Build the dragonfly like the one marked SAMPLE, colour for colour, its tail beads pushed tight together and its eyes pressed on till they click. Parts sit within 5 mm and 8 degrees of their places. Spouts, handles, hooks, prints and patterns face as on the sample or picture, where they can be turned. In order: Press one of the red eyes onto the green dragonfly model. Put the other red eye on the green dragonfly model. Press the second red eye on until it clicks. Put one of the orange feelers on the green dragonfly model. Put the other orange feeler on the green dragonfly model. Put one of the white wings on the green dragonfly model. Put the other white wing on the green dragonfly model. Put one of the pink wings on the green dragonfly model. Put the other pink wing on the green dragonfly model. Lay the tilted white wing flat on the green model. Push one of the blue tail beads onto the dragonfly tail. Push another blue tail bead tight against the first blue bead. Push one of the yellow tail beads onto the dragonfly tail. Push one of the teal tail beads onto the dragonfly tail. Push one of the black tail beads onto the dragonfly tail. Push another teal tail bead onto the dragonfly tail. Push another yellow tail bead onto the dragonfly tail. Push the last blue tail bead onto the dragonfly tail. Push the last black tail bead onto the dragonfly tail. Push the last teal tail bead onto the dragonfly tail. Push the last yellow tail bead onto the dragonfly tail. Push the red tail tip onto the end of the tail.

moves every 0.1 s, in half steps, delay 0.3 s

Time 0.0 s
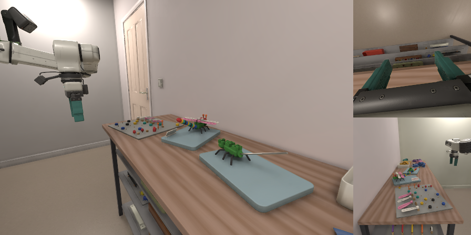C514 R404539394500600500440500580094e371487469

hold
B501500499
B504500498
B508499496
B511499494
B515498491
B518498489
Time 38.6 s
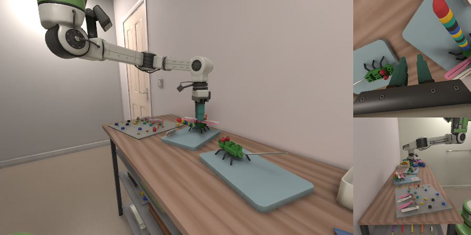C514 R520549433501600500482500598023e454479482

R429490587500502500500
R431490582
R445492566500502502500
R457494550e442504516
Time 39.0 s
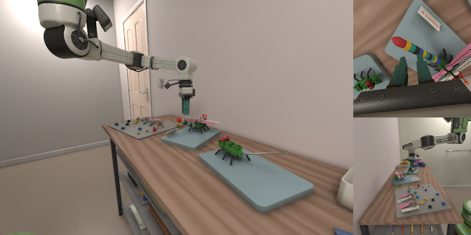C514 R505547452501600500483500599023e434477493

R464496543e447518511
R466496543e449520509
R466496543e448520507
R465496541500502500500e452528503
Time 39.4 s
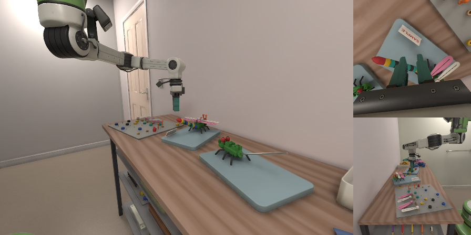C514 R494546464500600500484500599023e419478497

R463496541
R462498544
R450502561
R438510577500502500500
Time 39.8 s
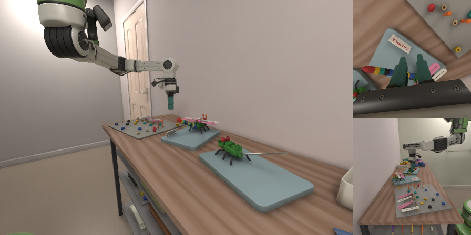C514 R487545473500600500485500599023e408483499

R433524582e421502497
R436540576500502500500
R448560562502504502500
R464572543
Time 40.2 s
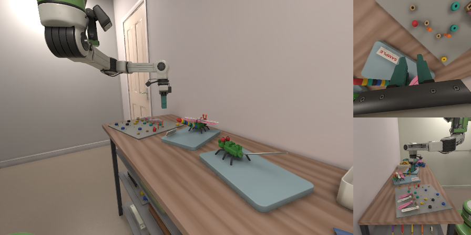C514 R475547489501600499486501599023e393483499

R481564523
R491546507500500500500
R500524500
R500508500
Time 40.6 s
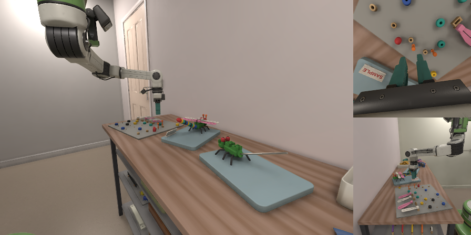C514 R467561499500600500488500599023e385490497

R500500500
hold
hold
hold
hold
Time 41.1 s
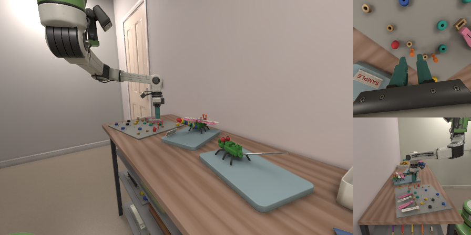C514 R466564499500600500488500599023e385492496

R500498498
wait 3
R500516500e502502500
R500532500e504512497
R500538500e505520495
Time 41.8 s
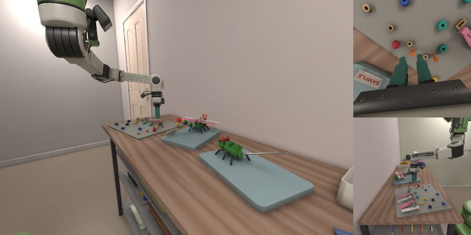C514 R466564499500600500488500599023e385492496

R500538500e505520495
R500534500
R500524500
R500512500
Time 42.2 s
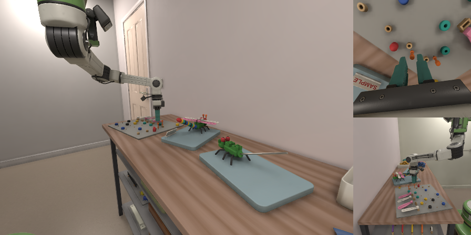C514 R466571499500600500488500599023e386495495

R500506498
R500504498
hold
hold
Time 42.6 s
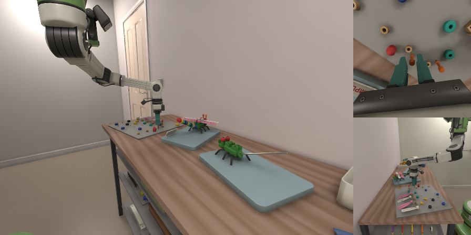C514 R466575499500600500488500599023e386497495

R500498500500500500492
hold
hold
R500500500500500500492
R500500500500500500494
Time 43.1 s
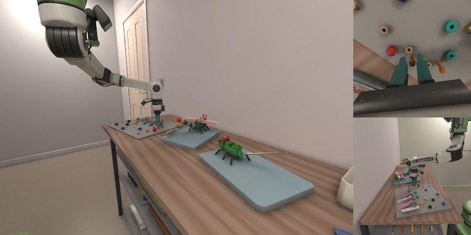C514 R466576499500600500488500599023e386497495

R500500500500500500495
hold
R500500500500500500496
hold
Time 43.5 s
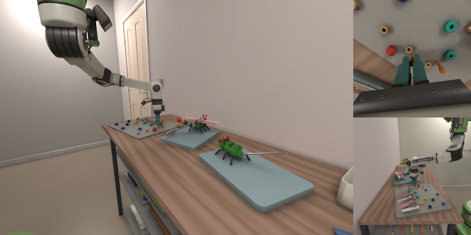C514 R466576499500600500488500599011e386497495

hold
R500478500
R502454498
R509428489
R521412475e514452514
R536412457e532452516
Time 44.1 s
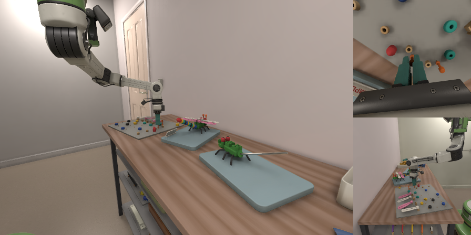C514 R467571499500600500488500599010e386495495

R549422443e550462513
R561440431500502500500e566472511
R566452422
R569466418498504500500
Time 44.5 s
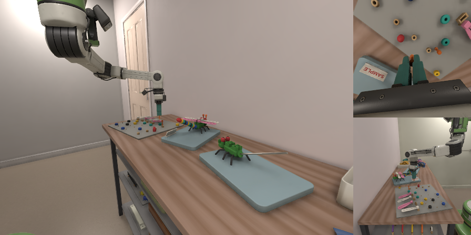C514 R474553490500600500488500599010e392486498

R573474415
R573484415500502500500e597494488
R573488413e600494482
R573490413500502500500e600498476
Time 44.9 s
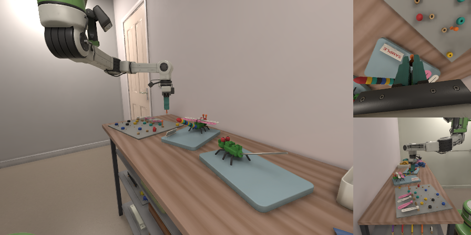C514 R486546475500600500490500599010e410484498

R573494413500504498500e597500470
R575492415e596498464
R575492415500502500500e599498456
R573492413500502500500e594500451
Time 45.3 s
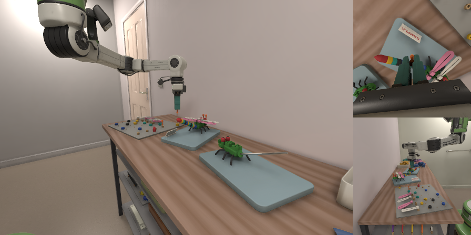C514 R502543456499600500491500600010e432483493

R573494413e591496445
R573494413500502498500e588492439
R575494413500504498500
R573500413
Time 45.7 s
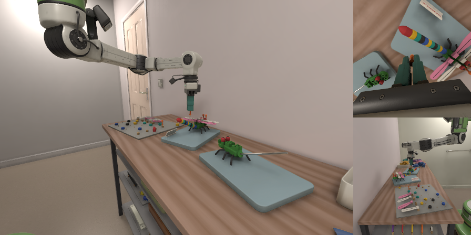C514 R520542435499600500493500600010e452482482

R571512415500502500500
R562532427500502500500e562510425
R550548440500502498500
R532552465500502498500
